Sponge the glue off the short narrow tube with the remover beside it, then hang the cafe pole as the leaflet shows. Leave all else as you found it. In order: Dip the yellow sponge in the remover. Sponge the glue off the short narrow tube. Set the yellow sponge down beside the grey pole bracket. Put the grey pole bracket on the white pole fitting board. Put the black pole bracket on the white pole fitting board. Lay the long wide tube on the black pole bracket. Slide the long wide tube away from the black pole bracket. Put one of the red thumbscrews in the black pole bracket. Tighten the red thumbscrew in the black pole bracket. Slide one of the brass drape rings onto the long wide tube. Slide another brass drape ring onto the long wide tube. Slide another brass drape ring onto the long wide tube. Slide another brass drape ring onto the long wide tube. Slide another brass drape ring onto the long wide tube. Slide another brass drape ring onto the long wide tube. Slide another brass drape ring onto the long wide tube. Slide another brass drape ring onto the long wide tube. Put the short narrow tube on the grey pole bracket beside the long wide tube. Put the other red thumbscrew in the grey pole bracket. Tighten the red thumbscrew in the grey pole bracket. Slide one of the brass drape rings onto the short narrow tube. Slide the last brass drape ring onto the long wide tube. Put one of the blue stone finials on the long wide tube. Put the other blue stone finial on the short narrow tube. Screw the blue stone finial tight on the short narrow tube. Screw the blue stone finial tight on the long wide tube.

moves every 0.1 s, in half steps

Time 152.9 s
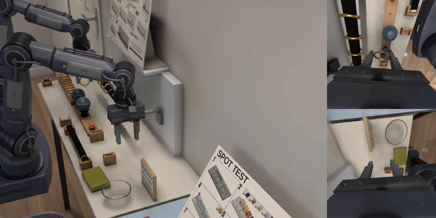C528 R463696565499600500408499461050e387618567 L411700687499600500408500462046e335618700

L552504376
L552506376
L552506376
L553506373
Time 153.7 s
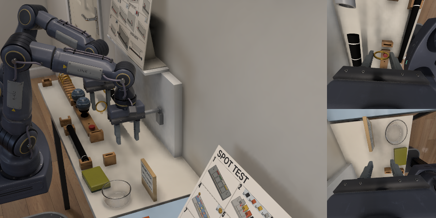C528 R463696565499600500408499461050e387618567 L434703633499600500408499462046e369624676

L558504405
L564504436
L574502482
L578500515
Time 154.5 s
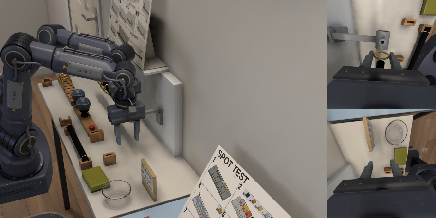C528 R463696565499600500408499461050e387618567 L457704626500600500408500462046e388640662

hold
hold
hold
hold
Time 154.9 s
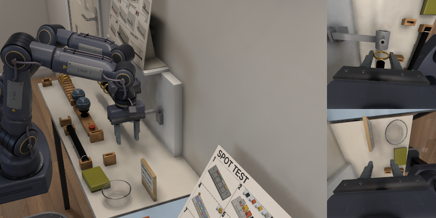C528 R463696565499600500408499461050e387618567 L457704626500600500408500462046e388640662

L497498502
hold
hold
hold
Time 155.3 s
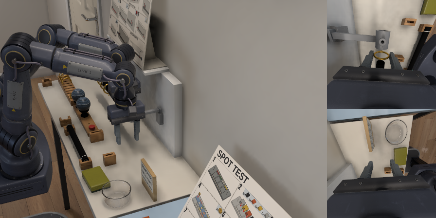C528 R463696565499600500408499461050e387618567 L457703626500600500408500462046e388639663

L490498518
L482498539e488482533
L471496570e474468556
L459496594e458460569
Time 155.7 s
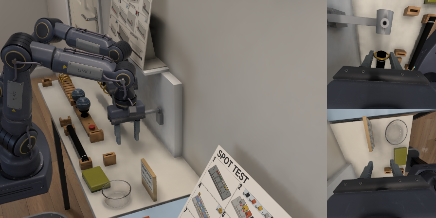C528 R463696565499600500408499461050e387618567 L454703634500600500408500462046e385635669

L452496612e448458575
L450496616e446464572
L451494611501500502500e448470563
L456496600
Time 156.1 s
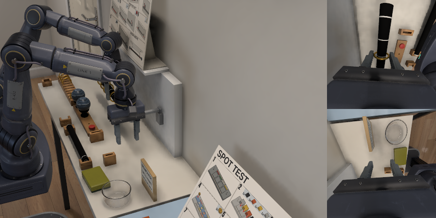C528 R463696565499600500408499461050e387618567 L444703657500600500408500462046e372627685

L469500571
L482504539500500500516
L491504515
L496500505
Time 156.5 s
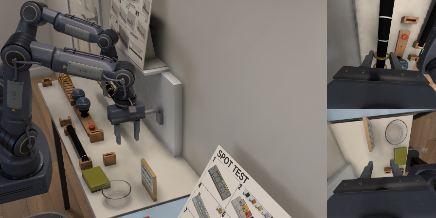C528 R463696565499600500408499461050e387618567 L440704668500600500408500462046e367625690

hold
hold
hold
hold
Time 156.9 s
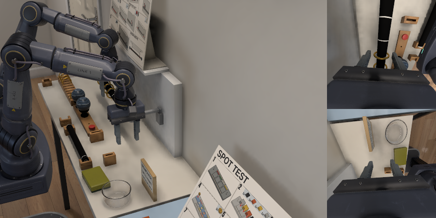C528 R463696565499600500408499461050e387618567 L440704668500600500408500462062e367625690

hold
L498484501
L496466500
L487446501
